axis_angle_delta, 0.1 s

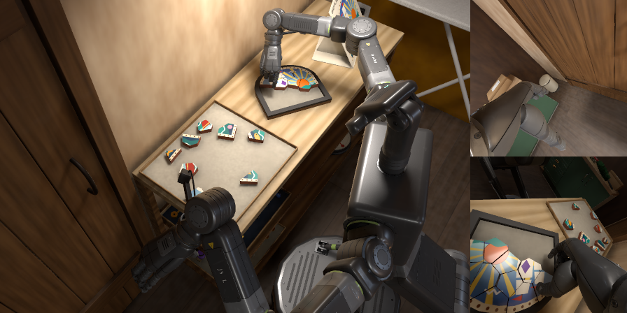R 449 -494 72, 2 -15 -99, -21 97 -15, 38, tips 15 10 125, 15 83 126, 6 44 74, -10 40 65, -21 39 59. L 447 396 364, 0 0 -100, -76 -65 0, 96, tips 15 12 123, 21 -106 124, 4 -106 125, -13 -107 122, -28 -104 102. Base. Camera 189 665 1240, 20 -54 -82, -95 -33 -1

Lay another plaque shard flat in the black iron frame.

right position: 2.6 3.8 0.1; rotation: 0.07 0.00 -1.00 21.6; gripper: 3.8; thumb: 0.0 0.0 0.0; index: 0.0 0.0 0.0; middle: 0.0 0.0 0.0; ring: 0.0 0.0 0.0; little: 0.0 0.0 0.0
left position: 0.0 0.0 0.0
base: 0.0 0.0 0.0
